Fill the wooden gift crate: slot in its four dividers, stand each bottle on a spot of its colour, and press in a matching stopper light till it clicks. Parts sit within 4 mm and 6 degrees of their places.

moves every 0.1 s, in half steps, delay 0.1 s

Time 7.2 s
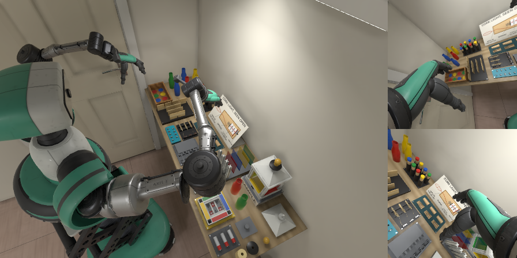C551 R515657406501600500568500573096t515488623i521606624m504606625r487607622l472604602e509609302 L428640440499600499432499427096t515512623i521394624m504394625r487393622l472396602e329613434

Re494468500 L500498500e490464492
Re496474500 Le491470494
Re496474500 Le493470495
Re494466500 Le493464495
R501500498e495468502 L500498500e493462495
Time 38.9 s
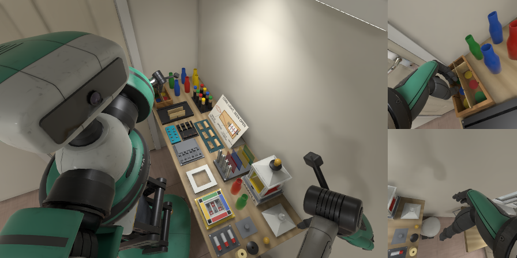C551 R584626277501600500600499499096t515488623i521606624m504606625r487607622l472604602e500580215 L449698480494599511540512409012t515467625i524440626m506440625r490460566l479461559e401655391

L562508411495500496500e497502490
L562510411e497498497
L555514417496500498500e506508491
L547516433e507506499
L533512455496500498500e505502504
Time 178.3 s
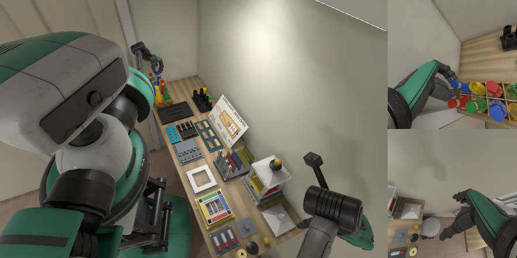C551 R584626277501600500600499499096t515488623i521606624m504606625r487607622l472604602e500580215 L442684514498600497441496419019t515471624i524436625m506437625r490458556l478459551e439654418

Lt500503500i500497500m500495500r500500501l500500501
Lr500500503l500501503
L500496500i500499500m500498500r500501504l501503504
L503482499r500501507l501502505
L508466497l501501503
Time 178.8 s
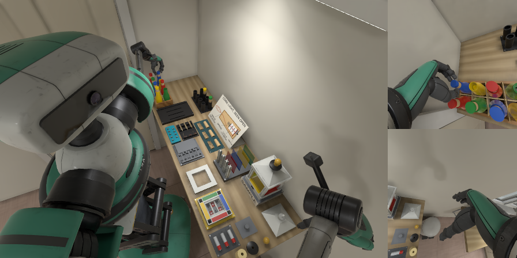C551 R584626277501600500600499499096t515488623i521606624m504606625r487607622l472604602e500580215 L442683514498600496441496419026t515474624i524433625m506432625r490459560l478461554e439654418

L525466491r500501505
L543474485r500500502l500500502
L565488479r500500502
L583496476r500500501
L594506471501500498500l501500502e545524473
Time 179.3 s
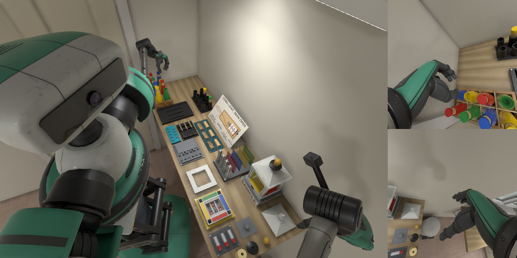C551 R584626277501600500600499499096t515488623i521606624m504606625r487607622l472604602e500580215 L456677509498600497441496419027t515474624i524433625m506432625r490460566l478461558e444657415

L599512469
L599518469501500498500
L597520468
L597522468
L596522470501500498500
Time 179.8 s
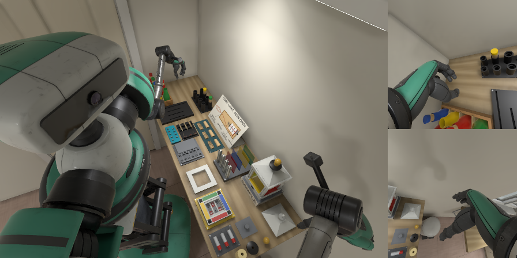C551 R584626277501600500600499499096t515488623i521606624m504606625r487607622l472604602e500580215 L483682500499600498441497419027t515474624i524433625m506432625r490460566l479461559e455663407

L596522470
L597524468
L597524468503502499500
L594524471
L579520476
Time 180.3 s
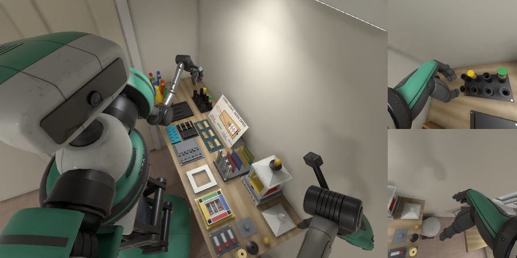C551 R584626277501600500600499499096t515488623i521606624m504606625r487607622l472604602e500580215 L507688493500600499441499420027t515474624i524433625m506432625r490460566l479461559e462664401

L560516481
L532508489
L510502497
L500500500
hold
hold
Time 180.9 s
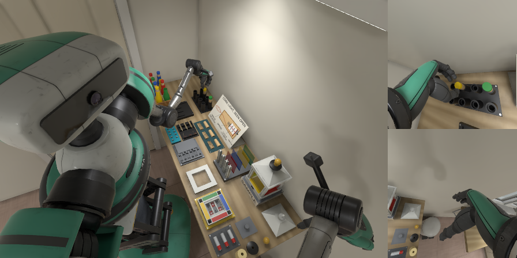C551 R584626277501600500600499499096t515488623i521606624m504606625r487607622l472604602e500580215 L518691489500600499441499420027t515474624i524433625m506432625r490460566l479461559e467664399

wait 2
L498512499
L498522499
L500526500
L500522500t500498500i500501500m500503500
L500518500t500496500i500504500m500505500
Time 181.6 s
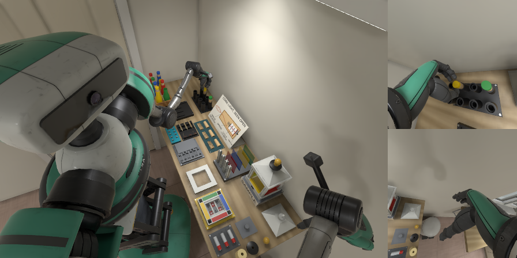C551 R584626277501600500600499499096t515488623i521606624m504606625r487607622l472604602e500581215 L518694489500600499441499420027t515474624i524433625m506432625r490460566l479461559e467665398

L500510500t500496500m500505500
L500504500t500496500i500504500m500505500
Lt500496500i500504500m500505500
Lt500501500i500504500m500500499
Li500504500m500500499
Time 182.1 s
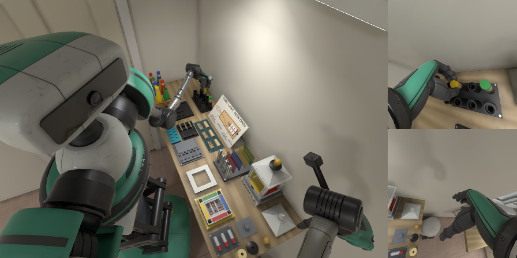C551 R584626277501600500600499499096t515488623i521606624m504606625r487607622l472604602e500580215 L518697489500600499441499420017t515470624i524438625m506438626r490460566l479461559e466665398

L498496499t500498499i499500500m500502499
L498474499t501490498i499501499m500505499r500500499l500500499
L499446502t501488497i499502499m500506498r500500497l500500497
L499422502t501488497i499504499m499507498l501500497
L498414499t500488497i499506498r500500497e519484516
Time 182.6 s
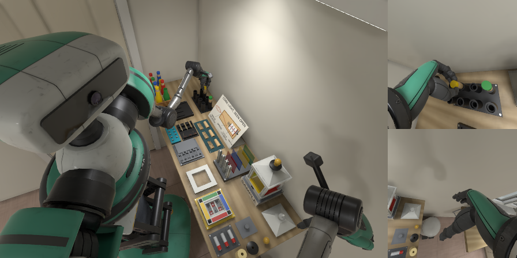C551 R584626277501600500600499499096t515488623i521606624m504606625r487607622l472604602e500580215 L517689490500600499441499420015t516469624i524438625m507438625r490460564l479461558e467664399

L490422503m499508497r500500497l501499497
L476436505t500488497
L454448507t500487496r500500497
L435458510500500500500m500508497r500500497l500500498
L418466516t500486496l500500498
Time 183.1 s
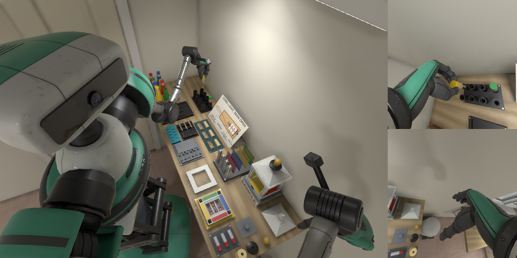C551 R584626277501600500600499499096t515488623i521606624m504606625r487607622l472604602e500580215 L510671491500600500441500420014t515468624i524439625m506439625r490460560l479460554e467661404

L406474518r500499497
L401482516500498500500i499506498l500499499
L400486518m500509496l500499499
L400488518t500485495r500499499
L400490518l500499499
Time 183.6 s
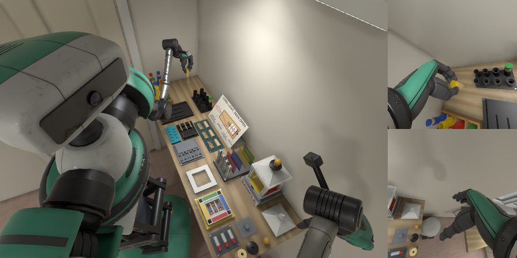C551 R584626277501600500600499499096t515488623i521606624m504606625r487607622l472604602e500580215 L484665496501600500441500419014t516468624i524439625m506439625r490459557l479459552e458661408

L400490518i499507498r500499499
L401490516r499499499
L401494516m499510496
L404498517502500501500
L419504514
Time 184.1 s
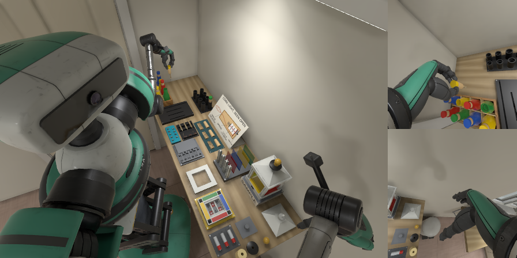C551 R584626277501600500600499499096t515488623i521606624m504606625r487607622l472604602e500580215 L457664500500600500441500419014t516468624i524439625m506439625r490458556l478458551e449659413

L440510510
L467508506
L491502501
hold
hold
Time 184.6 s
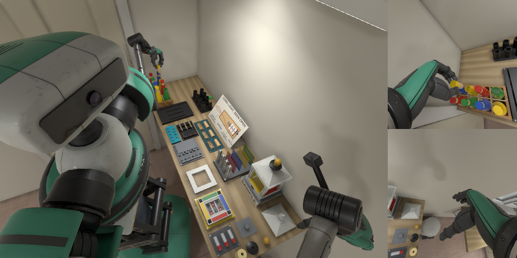C551 R584626277501600500600499499096t515488623i521606624m504606625r487607622l472604602e500580215 L446665503500600500441500419014t516468624i524439625m506439625r490458556l478458551e446658414

Lt499485495r500499500
hold
hold
L502510501496500505500
L504524502494500509500
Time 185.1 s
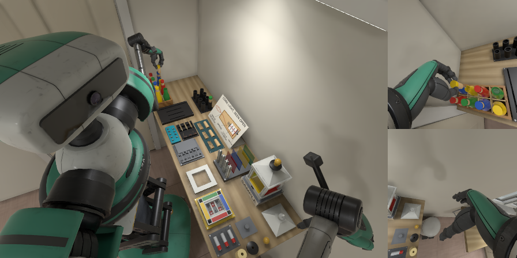C551 R584626277501600500600499499096t515488623i521606624m504606625r487607622l472604602e500580215 L446665502500600500441500419014t515468624i524440625m505439625r490457556l478458551e445658414

L504542502
L500556500
L498554499
L498548499
L500540500500498500500
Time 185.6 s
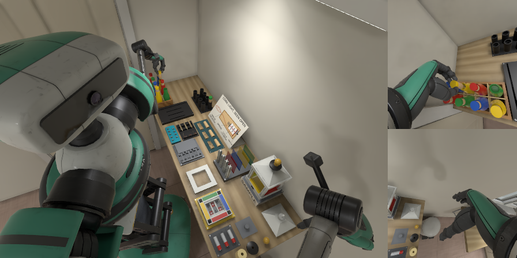C551 R584626277501600500600499499096t515488623i521606624m504606625r487607622l472604602e500580215 L447678503496600498441496419014t515468624i524440625m505439625r490457556l478458551e445661410

L500534500t499488497i499504499m500508497
L500520500500500500500t500496499i500502500m500503499
L500508500t500501500i500499500m500499500
Lt500501500i500499500m500499500
Lt500501500i500498500m500498500
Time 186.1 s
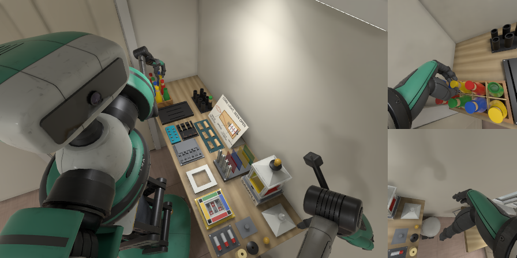C551 R584626277501600500600499499096t515488623i521606624m504606625r487607622l472604602e500580215 L447684503496600498442496419017t515470624i524439625m506438626r490457556l478458551e445662409

Lt500502500i500497500m500498500
Lt500504500i500495500m500494500r500501501l500501501
Lt500504500r500500503
Lt500502500i500497500m501497500r500500504l501502505
L501496498r500501503l501501504
L503478497i500499500r500503504l501502504
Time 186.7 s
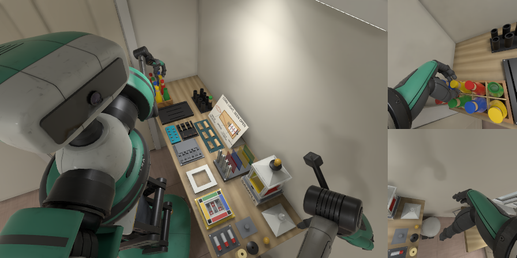C551 R584626277501600500600499499096t515488623i521606624m504606625r487607622l472604602e500580215 L447684503496600498442496419027t515474624i524433625m506432626r490457559l478460554e445662409

L510462496r500502504l500500504e511494509
L528462490r500501505l500500504
L551472482
L572486471
L590498463501500498500
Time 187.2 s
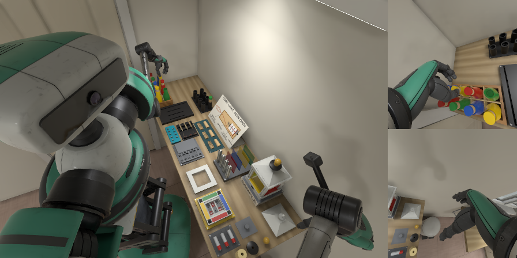C551 R584626277501600500600499499096t515488623i521606624m504606625r487607622l472604602e500580215 L455676499496600498442496419027t515474624i524432625m507432626r490460565l478461559e451663407

L600506461
L601514459499502497500
L601520459
L600522461
L600524461501500498500
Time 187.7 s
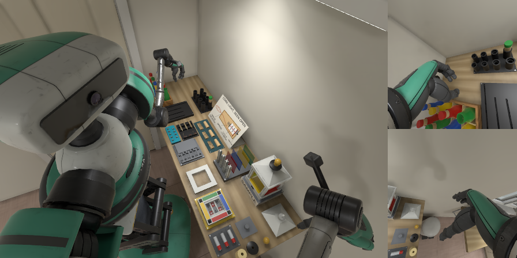C551 R584626277501600500600499499096t515488623i521606624m504606625r487607622l472604602e500580215 L479679489497600498441497419027t515474624i524432625m507432626r490460566l478461559e459667398

L600524461
L601524459501500498500
L599526458501502498500e538500459
L598526460
L596522461501500498500
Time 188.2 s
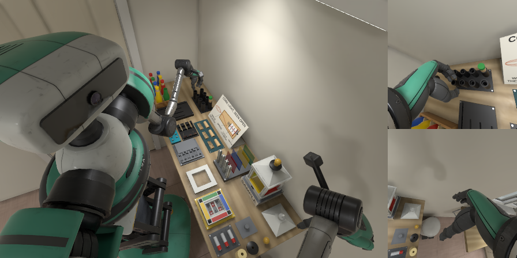C551 R584626277501600500600499499096t515488623i521606624m504606625r487607622l472604602e500580215 L507686478499600499441498419027t515474624i524432625m507432626r490460566l478461559e468668387

L583520467
L564514474501500498500
L536508486
hold
hold
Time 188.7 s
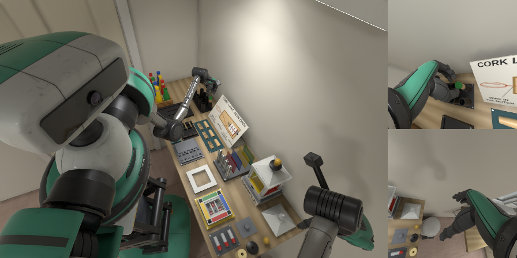C551 R584626277501600500600499499096t515488623i521606624m504606625r487607622l472604602e500580215 L526690470500600499441499419027t515474624i524432625m507432626r490460566l478461559e475667381

hold
L498500499
hold
hold
hold
L500510500
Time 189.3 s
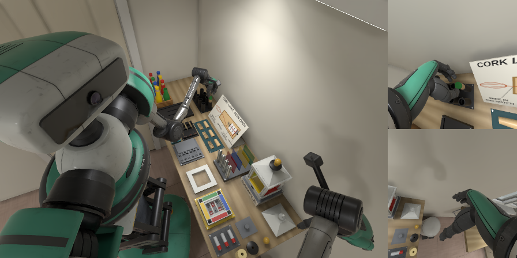C551 R584626277501600500600499499096t515488623i521606624m504606625r487607622l472604602e500580215 L526690470500600499441499419027t515474624i524432625m507432626r490460566l478461559e474667381

L500522500
L500528500
L500524500t500497500i500502500m500504499
L498518499t500495500i500505500m500506499
L500510500t500495500m500506500
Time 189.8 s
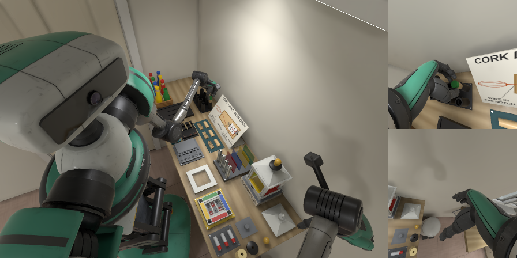C551 R584626277501600500600499499096t515488623i521606624m504606625r487607622l472604602e500580215 L526697470500600499441499419022t515472624i524434625m507435625r490460566l478461559e473668380

L500504500t500495500i500505500m500505500
Lt500501500i500505500m500499500
Lt500501500i500505500m500499500
Lt501495499i499501500m500503499
L500496500t501487497i499502499m499507498r500500498l501500498
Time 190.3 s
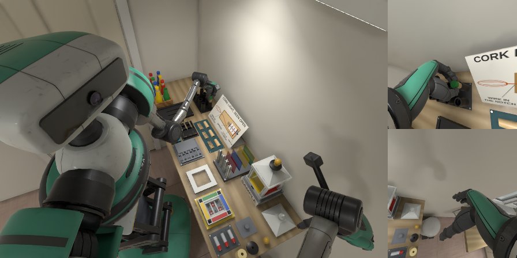C551 R584626277501600500600499499096t515488623i521606624m504606625r487607622l472604602e500580215 L526697470500600499441499419018t515471625i524439626m507437625r490460566l478461559e473668380

L500470500t501489497m500505498r500500497
L500438500t501490497i499504498m500505498l501499497
L500416500t501490497i499506498m500506498r500500497
L496410500t500489497r500500497l501500498
L481420503t500488496m499507497l500500498
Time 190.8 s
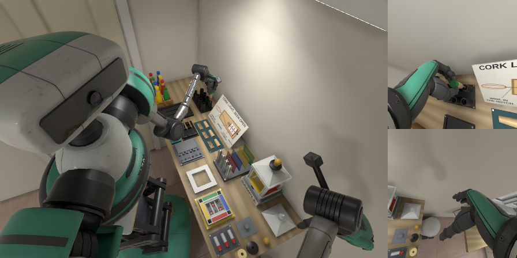C551 R584626277501600500600499499096t515488623i521606624m504606625r487607622l472604602e500580215 L526681470500600499441500419015t516468624i524438625m506438625r490460562l479460556e476666384

L463436506r500500497l500500498
L438448509t500487496i499506498l500500498
L417458514i499507498r500499497l500499498
L401470516t500486496m500507497l500499498
L393480515500500500500t500484495i499508497m500508497r500499498l500499498e476506516
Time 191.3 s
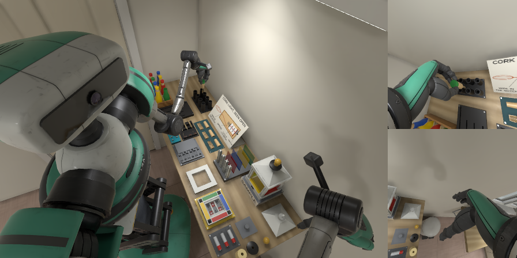C551 R584626277501600500600499499096t515488623i521606624m504606625r487607622l472604602e500580215 L508667473500600499441500419014t515468624i524438625m506439625r490459558l478459553e473666389

L390484516r500499498l500499498
L391488514
L390488516r500499499
L390490516
L390492516500500500500
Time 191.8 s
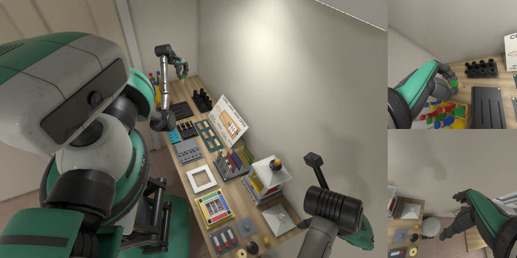C551 R584626277501600500600499499096t515488623i521606624m504606625r487607622l472604602e500581215 L477664478500600500441500419014t515468624i524439625m506439625r490458556l478458551e464667395

L394496515
L409504512
L430510508
L464508505502498501500
L490502503
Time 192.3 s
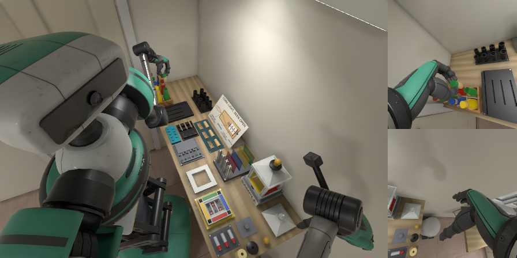C551 R584626277501600500600499499096t515488623i521606624m504606625r487607622l472604602e500581215 L456665481501600500441501419014t515468624i524439625m506439625r490458556l478458551e457667399

L500500500
L500500500499500502500
L500500500
hold
hold
L501510498497500503500
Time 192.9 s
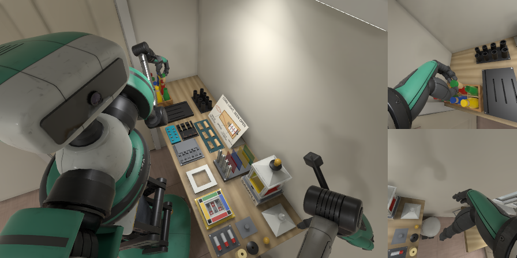C551 R584626277501600500600499499096t515488623i521606624m504606625r487607622l472604602e500581215 L456665481500600500442500419014t515468624i524439625m506439625r490458556l478458551e457667399

L503524499493500506500
L502544501494500504500
L500558500
L498556499
L498546499
